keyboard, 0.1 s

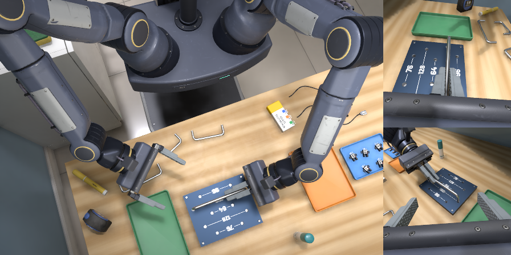R -51 794 80, 78 51 -35, -41 0 -91, 110. L 111 891 59, -78 56 -29, -35 -1 94, 7. Camera 1662, 0 96 27, 100 0 0

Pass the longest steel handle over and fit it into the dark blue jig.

L> f2 x6
